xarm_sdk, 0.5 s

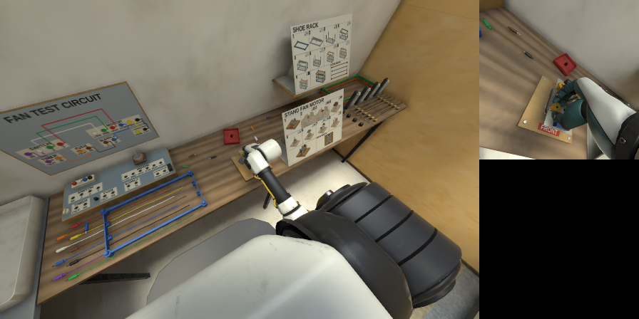R 422 -302 895, -1 0 -100, 100 -10 -1, 14, tips 14 32 124, 24 62 125, 6 61 125, -10 41 58, -21 40 53. Base. Head -29 55. Camera 54 -37 1553, 50 -28 -82, -49 -87 0
arm.set_servo_cartesian([421.8, -302.4, 894.7, -179.6, -0.1, 84.5])
arm.set_gripper_position(125)
arm.move_thumb(13.7, 32.4, 123.6)
arm.move_index(23.9, 61.6, 125.1)
arm.move_middle(6.5, 61.5, 124.7)
arm.move_ring(-9.6, 40.7, 57.7)
arm.move_little(-21.3, 39.9, 52.5)
base.move(0.0, 0.0, 0.0)
head.move(-29.1, 54.9)

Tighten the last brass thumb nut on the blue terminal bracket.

arm.set_servo_cartesian([422.6, -300.9, 898.1, -179.6, 0.2, 97.5])
arm.set_gripper_position(183)
arm.move_thumb(13.9, 28.6, 124.0)
arm.move_index(24.0, 65.2, 125.5)
arm.move_middle(6.5, 65.1, 125.1)
arm.move_ring(-9.6, 41.3, 57.4)
arm.move_little(-21.1, 40.5, 51.8)
